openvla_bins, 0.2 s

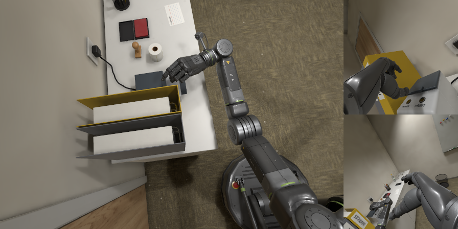R 592 -148 372, -92 1 38, -1 -100 2, 96, tips 15 -12 123, 21 106 124, 4 106 125, -13 107 122, -28 104 102. L -10 -133 708, -70 57 43, 49 -6 87, 32, tips 15 -14 125, 15 -79 125, 6 -44 75, -10 -40 66, -21 -39 60. Camera 801, -6 -25 -97

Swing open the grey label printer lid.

128 128 128 128 128 128 255 128 128 128 128 128 128 128 128 128 128 128 128 128 128 128 128 128 128 128 128 128 86 128 128 128 128 128 128 128 128 128 128 128 128 128 128 128
